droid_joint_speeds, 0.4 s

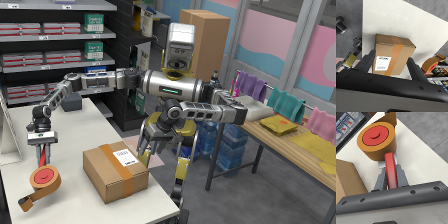R joints 72 68 -77 74 107 -48 -20, 578 -415 125, 56 34 -76, 33 -93 -17, 22. L joints 100 23 -87 83 -77 80 -71, 498 17 242, 7 -30 -95, 73 -63 26, 80. Torso joints 376. Base. Camera 1497 228 956, -88 -14 -46, -22 97 12

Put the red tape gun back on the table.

[-0.22, -0.15, 0.06, -0.16, 0.05, 0.33, -0.44, 1.00, 0.00, 0.00, 0.00, 0.00, 0.00, 0.00, 0.00, 0.27, 0.000, 0.000, 0.000, 0.000]
